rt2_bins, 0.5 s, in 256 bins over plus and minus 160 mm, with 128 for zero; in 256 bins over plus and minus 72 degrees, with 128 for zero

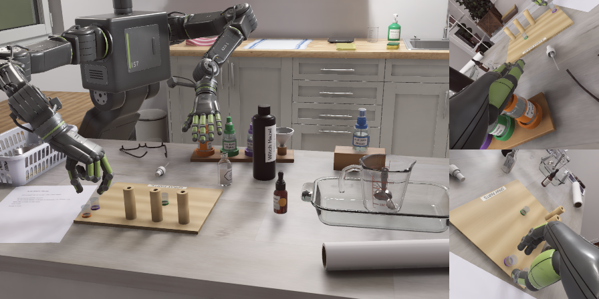R 472 -594 63, -1 -1 -100, 84 55 -1, 33, tips 15 23 125, 24 70 125, 6 71 125, -10 40 66, -21 39 59. L 459 -169 46, 10 -12 -99, -55 82 -16, 29, tips 56 -104 74, 27 -143 97, 5 -153 102, -17 -145 97, -40 -122 85. Base. Camera 1344 -1301 512, -55 77 -32, 82 57 -3

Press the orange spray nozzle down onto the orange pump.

0 128 128 128 128 128 128 169 128 128 128 128 128 128 128 128 128 128 128 128 128 128 128 127 128 121 128 128 128 177 128 128 128 128 128 128 128 128 128 128 128 128 128 128 128 128 128 128
